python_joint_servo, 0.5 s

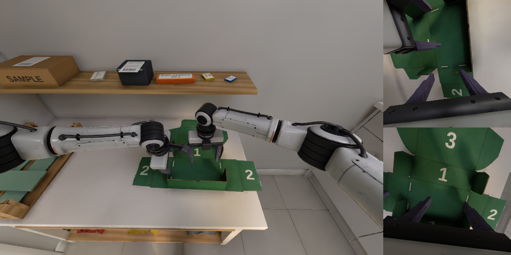R joints 72 13 -88 71 73 -84 56, 512 -56 831, 1 -3 -100, 4 -100 3, 101. L joints 76 32 -96 106 57 -76 -13, 483 99 860, 31 -2 -95, -95 5 -31, 82. Torso joints 402. Base. Head 0 44. Camera 149 0 1376, 72 0 -69, 0 -100 0
right.servo_j([1.258, 0.230, -1.535, 1.238, 1.277, -1.460, 0.984])
right.gripper.move(0.101)
left.servo_j([1.331, 0.550, -1.680, 1.850, 0.996, -1.320, -0.226])
left.gripper.move(0.082)
torso.move(0.402)
base.move(0.000, 0.000, 0.000)
head.move(0.001, 0.766)

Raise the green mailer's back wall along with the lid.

right.servo_j([1.316, 0.288, -1.444, 0.951, 1.330, -1.455, 0.690])
right.gripper.move(0.034)
left.servo_j([1.309, 0.552, -1.701, 1.848, 0.931, -1.297, -0.197])
